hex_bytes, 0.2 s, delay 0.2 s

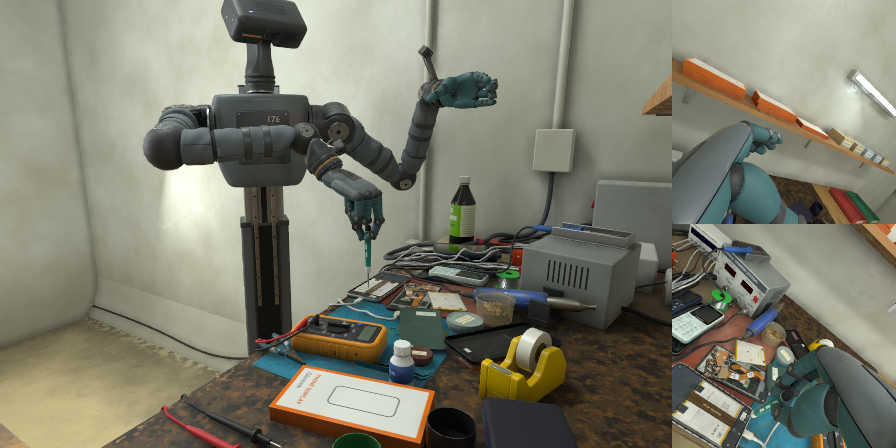R 57 204 824, 11 99 -2, 86 -11 -50, 2, tips 15 38 124, 24 56 126, 6 53 125, -10 42 59, -22 41 53. L 250 -69 923, -39 24 -89, -87 23 44, 96, tips 15 12 123, 21 -106 124, 4 -106 125, -13 -107 122, -28 -104 102. Camera 342, 0 22 98, 100 1 0

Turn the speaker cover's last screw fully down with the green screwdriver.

8087D4801810834662FFF800800800800800800800800800800800800800800800800800800800800800000800800800800800800800800800800800800800800800
